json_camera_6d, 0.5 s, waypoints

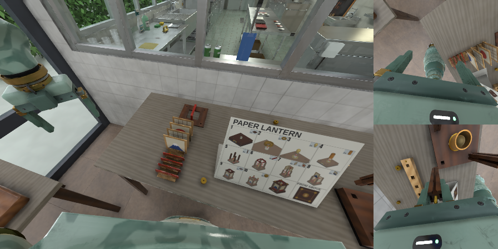R 678 139 378, 2 64 77, -26 75 -61, 24. L -338 -14 372, 0 64 77, 87 -38 32, 110. Base. Camera 1412, 0 -64 -77
{"right": {"position": [0.678, 0.139, 0.378], "rotation": [0.966, 0.191, -0.177, -0.259, 0.746, -0.613], "gripper": 0.024}, "left": {"position": [-0.338, -0.014, 0.372], "rotation": [-0.501, -0.662, 0.558, 0.866, -0.385, 0.320], "gripper": 0.110}, "base": [0.000, 0.000, 0.000]}

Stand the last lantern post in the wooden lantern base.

{"right": {"position": [0.678, 0.182, 0.380], "rotation": [0.965, 0.193, -0.175, -0.261, 0.743, -0.616], "gripper": 0.000}, "left": {"position": [-0.339, -0.014, 0.372], "rotation": [-0.493, -0.666, 0.559, 0.870, -0.378, 0.316], "gripper": 0.110}, "base": [0.000, 0.000, 0.000]}
